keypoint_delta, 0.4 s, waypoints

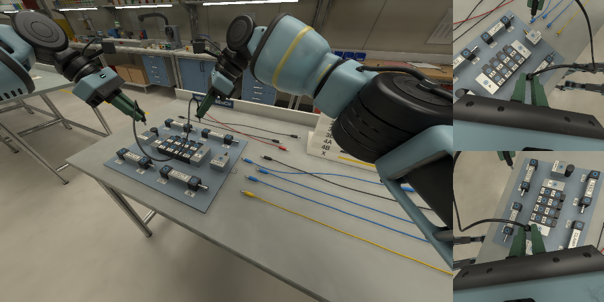R -74 205 419, -57 82 -6, -10 1 100, 12. L -248 200 388, 58 81 5, 8 0 -100, 12. Base. Head -1 41. Camera 427, 0 65 76, 100 0 0

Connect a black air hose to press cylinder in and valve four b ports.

R501499498497500513500500489 L500499498500500512502500489 B533516557
